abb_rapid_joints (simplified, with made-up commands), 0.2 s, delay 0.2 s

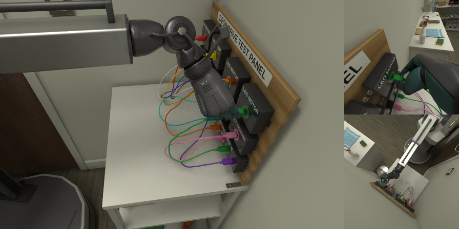R joints -19 89 229 -36 -60 120, 877 193 282, 58 31 -75, 28 -94 -17, 0, tips 14 36 122, 16 62 122, 7 33 72, -8 29 65, -17 31 58. Torso joints 710. Base. Camera 759 -191 644, -7 69 -72, 99 13 2
MoveAbsJ [-19.2,89.3,228.6,-35.9,-60.0,119.6], v10, fine, tool0;
g_MoveTo 0.0;
Set_thumb [13.8,36.5,121.6];
Set_index [15.7,62.0,122.2];
Set_middle [7.2,32.8,71.7];
Set_ring [-8.1,29.1,64.8];
Set_little [-17.2,31.2,57.5];
Set_torso [710.4];
Set_base [0.0,0.0,0.0];

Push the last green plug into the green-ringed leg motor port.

MoveAbsJ [-19.4,89.2,239.0,-35.9,-59.9,119.9], v300, fine, tool0;
Set_thumb [20.5,70.8,102.3];
Set_index [22.7,25.9,105.2];
Set_middle [6.7,32.7,70.7];
Set_ring [-8.5,29.3,63.3];
Set_little [-16.3,31.2,57.9];
Set_base [0.1,0.0,0.0];
